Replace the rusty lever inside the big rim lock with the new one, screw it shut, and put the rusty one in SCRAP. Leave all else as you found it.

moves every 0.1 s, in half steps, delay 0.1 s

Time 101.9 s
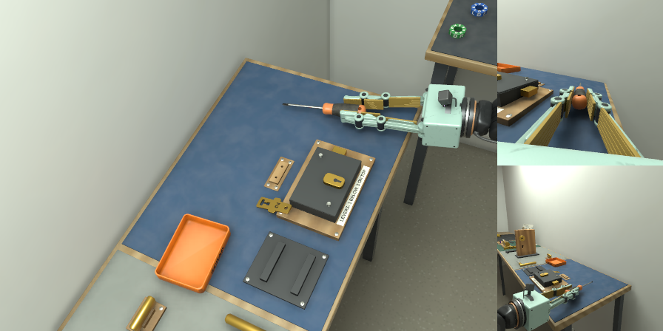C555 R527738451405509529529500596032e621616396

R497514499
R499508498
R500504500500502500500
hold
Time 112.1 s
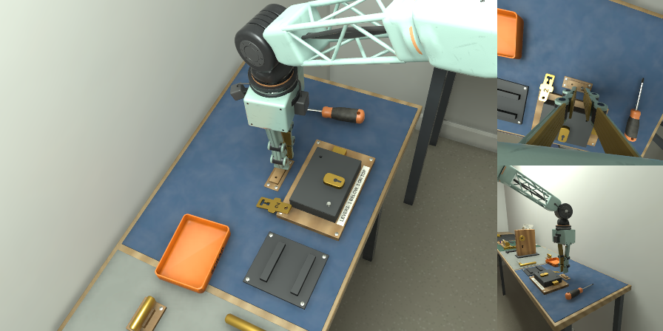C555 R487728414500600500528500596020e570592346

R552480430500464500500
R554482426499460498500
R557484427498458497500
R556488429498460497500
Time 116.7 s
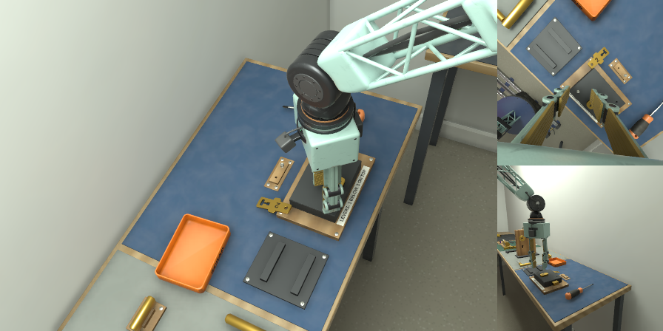C555 R507720387500600500479500598056e581563330

R503506498500498500500
R505510497500496500500
R506514494
R504518495500498500500
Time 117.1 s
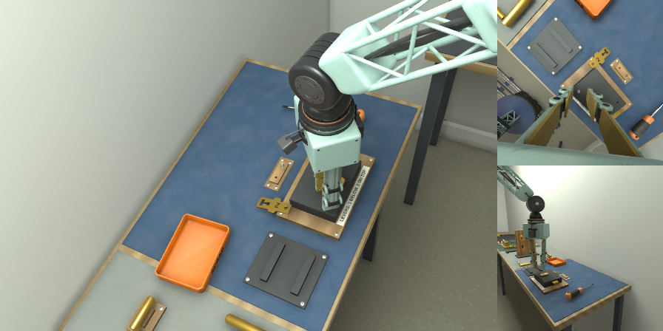C555 R507722386500600500477500597022e581564330

R503518498500498500500
R502520499
R502518499
R500516500
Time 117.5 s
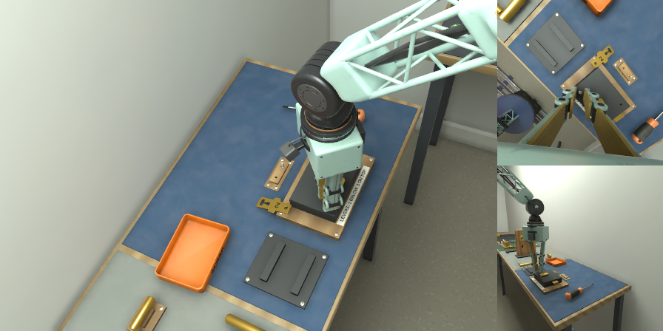C555 R508726386500600500476500597020e580565331

R500510500
R500506500
hold
R500502500500500500480
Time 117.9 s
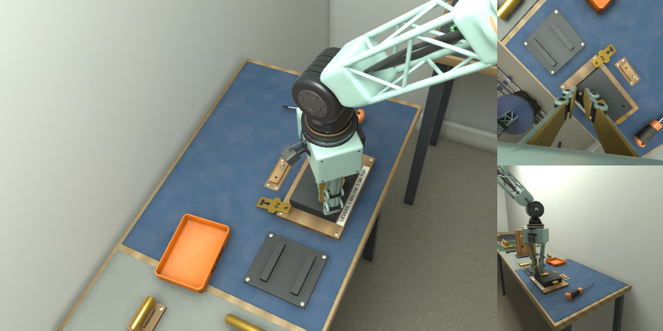C555 R508728386500600500476500597020e579566331

R500500500
hold
hold
hold
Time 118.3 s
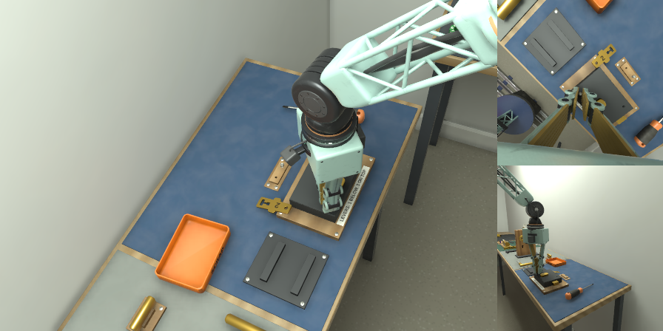C555 R508728386500600500476500597008e579566332

hold
hold
hold
R500500500500482500500
R500500500500462500500
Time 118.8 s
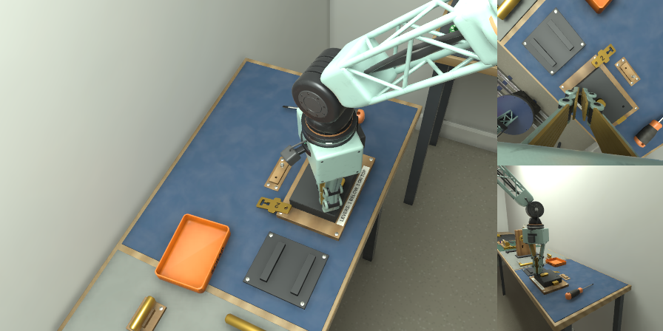C555 R508728386500600500475500597008e579566331

R500500500499438498500
R500500500499422498500
R500500500500414500500
R502500499500414500500
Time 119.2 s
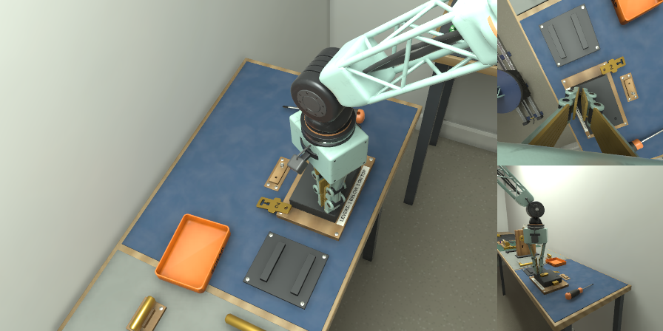C555 R508728386501600500434500575008e579566332

R502500499500414500500
R499500498499414498500
R502500499500414500500
R502500499500414500500
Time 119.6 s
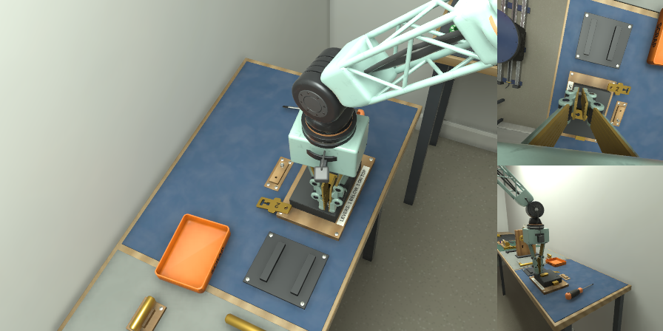C555 R508728386500600500403500522008e579566332

R502500499500414500500
R500500500499412498500
R500500500499412498500
R500500500500414500500
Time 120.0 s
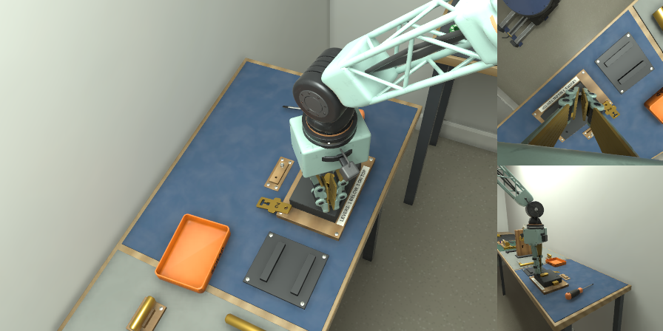C555 R508728386500600500408500461008e579566332

R500500500500414500500
R500498500500412500500
R500500500500412500500
R502500499500414500500
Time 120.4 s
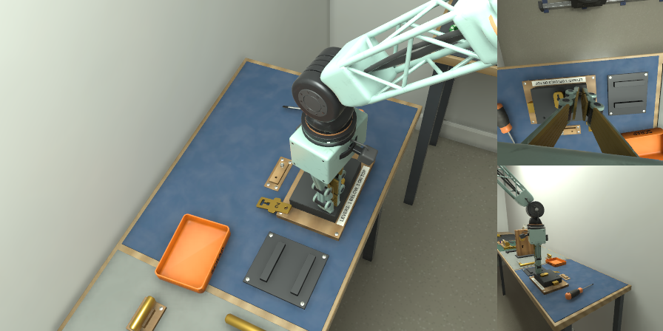C555 R508728386500600500449500414008e579566332

R500500500500414500500
R500500500500416500500
R500500500500430500500
R500500500500450500500
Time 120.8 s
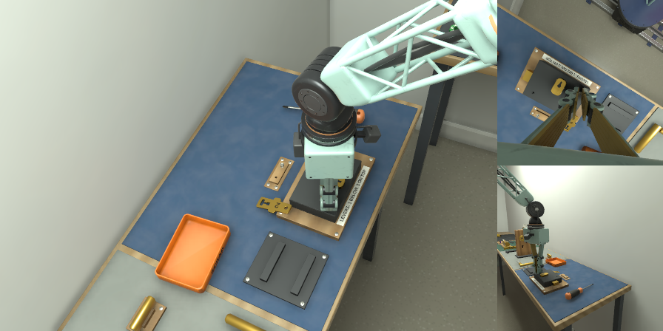C555 R508728386500600500507500400008e579566332

R500496500500472500500
R500494500
hold
R500498500
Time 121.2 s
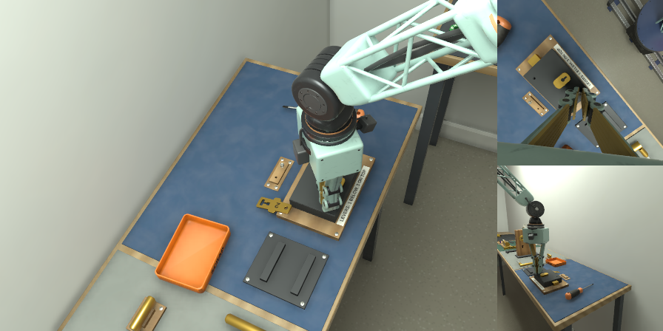C555 R508727386500600500524500403008e579566332

hold
hold
R500496500
R500492500
R500490500
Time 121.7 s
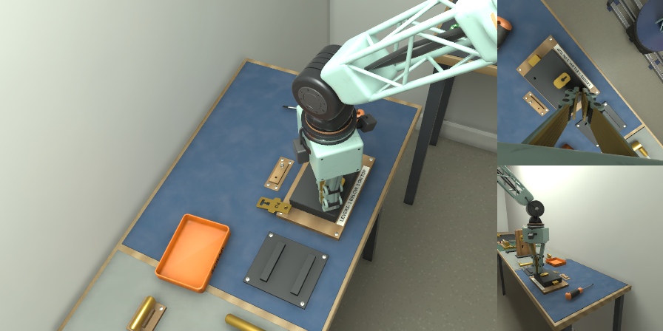C555 R508726386500600500524500403008e580565331

R500490500
R500486500
R500482500
R500484500
